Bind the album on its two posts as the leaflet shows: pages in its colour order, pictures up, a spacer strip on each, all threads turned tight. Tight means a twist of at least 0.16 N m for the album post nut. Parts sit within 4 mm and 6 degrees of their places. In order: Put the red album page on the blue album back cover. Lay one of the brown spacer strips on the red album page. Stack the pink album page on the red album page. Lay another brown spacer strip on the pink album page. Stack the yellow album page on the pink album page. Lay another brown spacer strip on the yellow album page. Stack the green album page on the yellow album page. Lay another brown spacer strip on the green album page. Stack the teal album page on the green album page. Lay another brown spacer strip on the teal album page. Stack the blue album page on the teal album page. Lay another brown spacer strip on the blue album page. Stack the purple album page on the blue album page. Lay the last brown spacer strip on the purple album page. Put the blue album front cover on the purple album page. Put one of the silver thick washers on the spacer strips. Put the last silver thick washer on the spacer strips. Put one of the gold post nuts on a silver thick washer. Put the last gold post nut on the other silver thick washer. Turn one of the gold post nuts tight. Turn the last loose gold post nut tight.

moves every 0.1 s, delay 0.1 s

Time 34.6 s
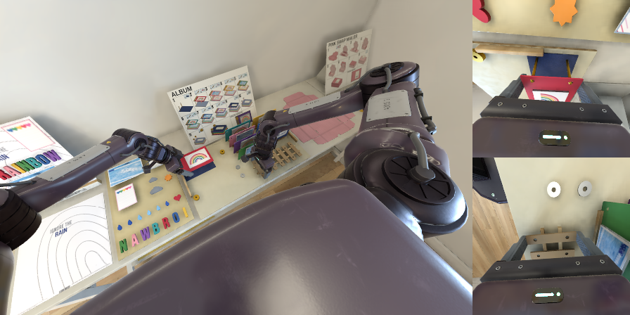C558 R527674341500600500449500586099e585558329 L442667340536591521451499587099e399572259 E469558

hold
hold
hold
L499501498499500501500
L499504498499500503500
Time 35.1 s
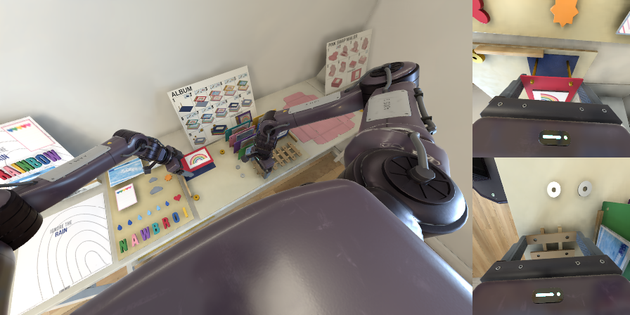C558 R527674341500600500449500586099e585558329 L442667340536591521451499587099e399572259 E469558

L499507498498500504500
L499509498496500506500
L499510498496500507500
L498509498496500507500
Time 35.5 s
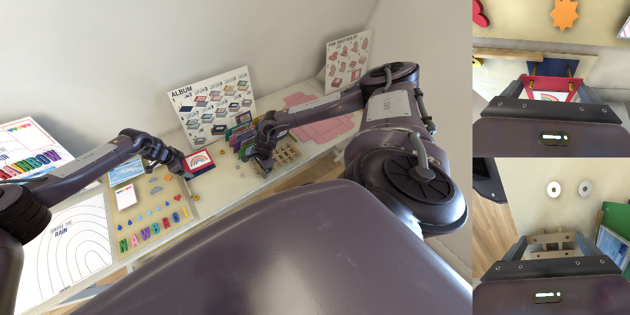C558 R527674341500600500449500586099e585558329 L442671340529594517451500587099e405572263 E469558

L498508497497500506500
L499505497498500504500
L499503498499500503500
L499501498
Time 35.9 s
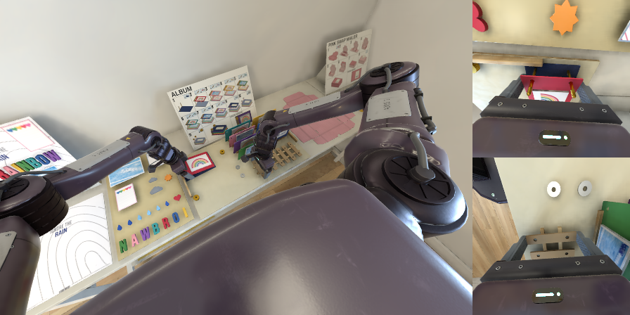C558 R527674341500600500449500586099e585558329 L441675339521597513451500587099e409573266 E469558

L500500498
L500500498500500500511
hold
hold
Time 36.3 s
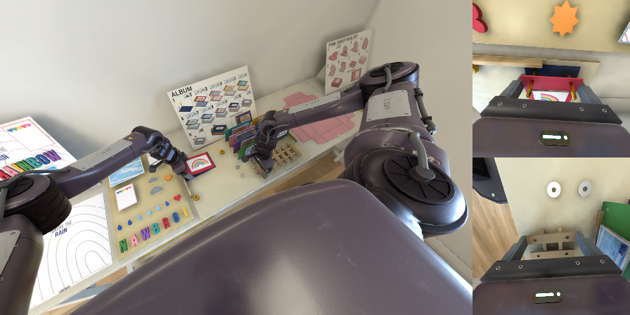C558 R527674341500600500449500586099e585558329 L441675339520597512451499587099e409573266 E469558

hold
hold
hold
R500498499 L499497498
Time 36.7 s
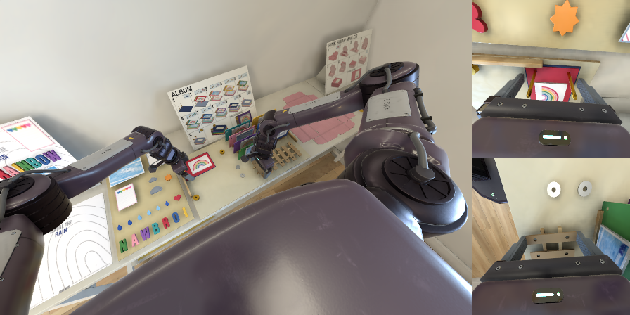C558 R527674341500600500449500586099e585558329 L441675339520597512451499587110e409573266 E469558

R500490499 L498489498
R499479499 L497478497
R499461499 L493464493503504500500
R495448497 L488455489506510500500
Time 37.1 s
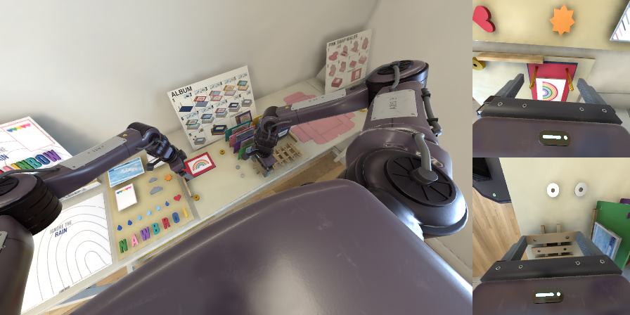C559 R527665340499600500449499586099e589556327 L440666338520597514453498588110e403568263 E469558

R478451495 L484462484511518500500e467476476
R460463493e470487520 L482474482515524500500e466481467
R445479492e451490528 L479481481517526499500e468486464
R438492491e440496528 L479481482517526499500e472488461
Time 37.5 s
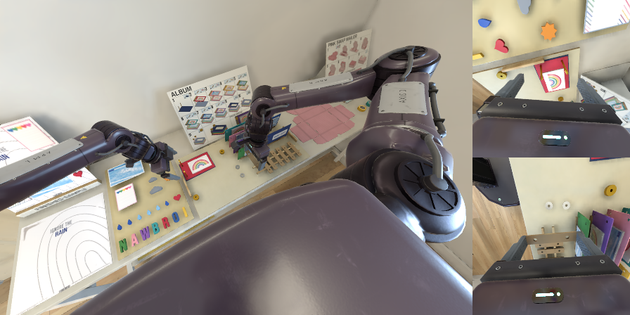C558 R515649339499600501449499586099e584551330 L433653333525594524479481596110e391560254 E469558

R436499490e436500523 L481480481517526500500
R436499490 L483480480517527500500
R437498489 L483480479517527500500
R437498489 L483480479517527500500
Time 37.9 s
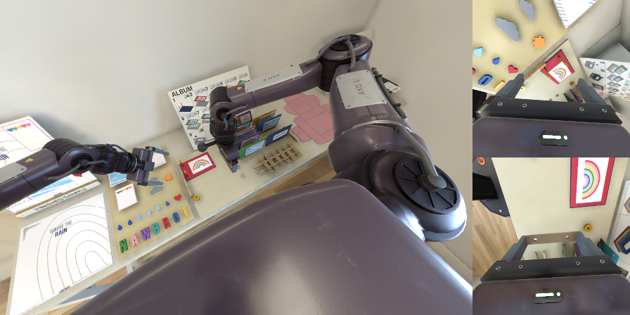C558 R487649335500600500449500586099e558550340 L426645324537586535518457588110e381555235 E469558

R437499490 L483479479517527500500
R437499491e436500492 L483480479517526500500
R437500491e435493486 L483480480517526500500
R438500492e437496480 L485482481515524500500
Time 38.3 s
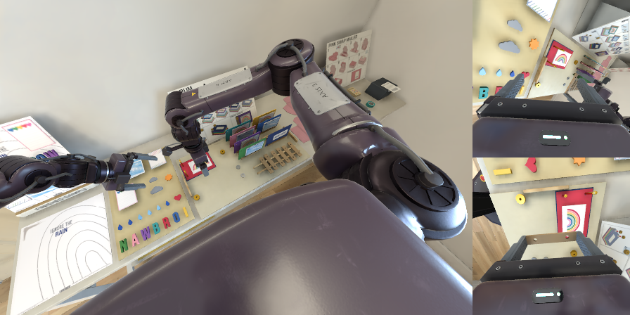C558 R456649330500600500449500586099e524551337 L417636314554575538552435556110e376551217 E469558

R447507500e446507477 L489486486512518500500
R459515509e455514478 L494491491507512500500
R476517513 L498496496503506500500
R490514513 L501498499
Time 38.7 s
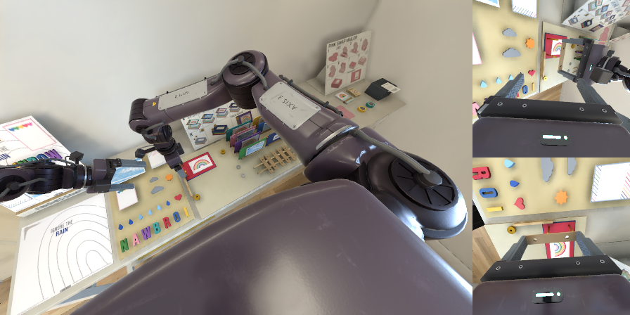C558 R437654333500600500449500586099e505555328 L413631310561571536561429536110e377549214 E469558

R498509510
R500504505
R501502501
R501501500
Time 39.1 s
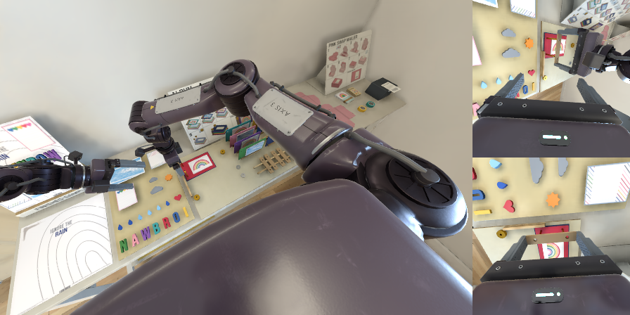C558 R435657335500600500449500586099e503557326 L413631310561571536561429536110e376549213 E469558

hold
hold
hold
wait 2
R504499500 L503499500
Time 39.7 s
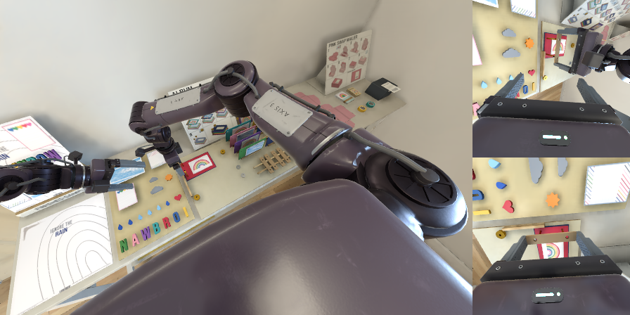C558 R435657336500600500449500586099e503557326 L413631310561571536561429536110e376549213 E469558

L504499500
L503499500
hold
hold
